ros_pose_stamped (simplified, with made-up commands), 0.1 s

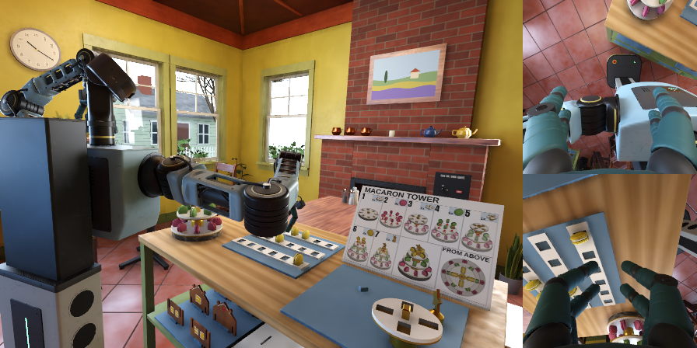R 321 -440 153, 10 14 -99, -82 57 0, 30, tips 19 -23 131, 19 23 131, -19 22 131, -19 -22 131. L 179 181 453, 0 0 -100, 0 -100 0, 112, tips 19 66 131, 19 -66 131, -19 -66 131, -19 66 131. Base. Camera -514 -678 451, 93 34 -14, 35 -94 3
right_pose: {position: {x: 0.3207, y: -0.4404, z: 0.1525}, orientation: {x: -0.462, y: 0.883, z: 0.040, w: 0.075}}
right_gripper: {position: 0.0297}
right_thumb: {thumb_x: 0.0186, thumb_y: -0.0229, thumb_z: 0.1315}
right_index: {index_x: 0.0186, index_y: 0.0230, index_z: 0.1312}
right_middle: {middle_x: -0.0186, middle_y: 0.0225, middle_z: 0.1306}
right_ring: {ring_x: -0.0186, ring_y: -0.0224, ring_z: 0.1309}
left_pose: {position: {x: 0.1791, y: 0.1807, z: 0.4529}, orientation: {x: 1.000, y: 0.000, z: -0.001, w: 0.002}}
left_gripper: {position: 0.1117}
left_thumb: {thumb_x: 0.0186, thumb_y: 0.0661, thumb_z: 0.1310}
left_index: {index_x: 0.0186, index_y: -0.0661, index_z: 0.1310}
left_middle: {middle_x: -0.0186, middle_y: -0.0661, middle_z: 0.1310}
left_ring: {ring_x: -0.0186, ring_y: 0.0661, ring_z: 0.1310}
base: {forward: 0.0000, left: 0.0000, turn_left: 0.000}

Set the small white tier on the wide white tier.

right_pose: {position: {x: 0.2783, y: -0.5196, z: 0.1477}, orientation: {x: -0.311, y: 0.949, z: 0.018, w: 0.052}}
right_gripper: {position: 0.0296}
right_index: {index_x: 0.0186, index_y: 0.0226, index_z: 0.1312}
right_middle: {middle_x: -0.0186, middle_y: 0.0222, middle_z: 0.1303}
right_ring: {ring_x: -0.0186, ring_y: -0.0228, ring_z: 0.1304}
left_pose: {position: {x: 0.1790, y: 0.1806, z: 0.4528}, orientation: {x: 1.000, y: 0.000, z: -0.001, w: 0.001}}
base: {forward: -0.0001, left: 0.0000, turn_left: 0.000}
